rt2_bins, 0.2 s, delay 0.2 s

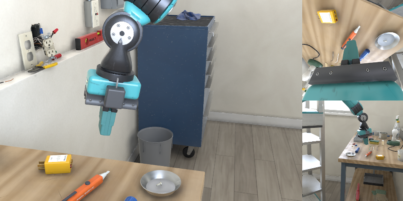R 508 387 118, 11 19 -98, -29 -93 -21, 0. Camera -41 614 386, 80 -48 -34, -52 -86 0

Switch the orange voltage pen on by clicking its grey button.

0 124 139 115 131 129 121 254
